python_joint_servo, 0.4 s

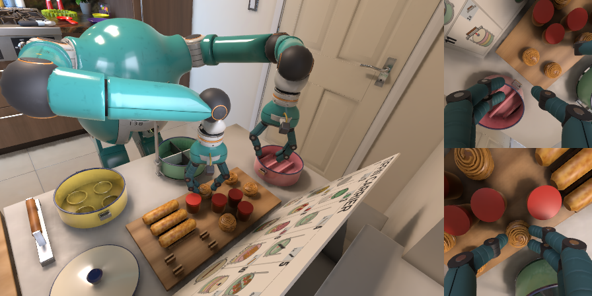R joints 123 44 -86 91 -80 82 16, 525 -27 840, 0 0 -100, -55 -84 0, 28, tips 0 -23 145, 12 23 147, -12 21 147. L joints 126 55 -79 79 -78 94 -86, 590 132 930, 1 0 -100, -75 -66 -1, 37, tips 0 28 145, 12 -27 147, -12 -26 147. Torso joints 357. Camera 862 -325 1283, -58 58 -57, 64 76 12
right.servo_j([2.154, 0.775, -1.500, 1.584, -1.404, 1.428, 0.272])
right.gripper.move(0.028)
right.move_thumb(0.000, -0.023, 0.145)
right.move_index(0.012, 0.023, 0.147)
right.move_middle(-0.012, 0.021, 0.147)
left.servo_j([2.191, 0.954, -1.384, 1.384, -1.356, 1.639, -1.504])
left.gripper.move(0.037)
left.move_thumb(0.000, 0.028, 0.145)
left.move_index(0.012, -0.027, 0.147)
left.move_middle(-0.012, -0.026, 0.147)
torso.move(0.357)

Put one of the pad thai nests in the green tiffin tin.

right.servo_j([2.178, 0.784, -1.482, 1.585, -1.373, 1.459, 0.287])
right.gripper.move(0.013)
right.move_thumb(0.000, -0.017, 0.143)
right.move_index(0.012, 0.017, 0.145)
right.move_middle(-0.012, 0.016, 0.145)
left.servo_j([2.191, 0.955, -1.384, 1.385, -1.356, 1.639, -1.503])
left.gripper.move(0.038)
left.move_thumb(0.000, 0.028, 0.146)
left.move_middle(-0.012, -0.027, 0.147)
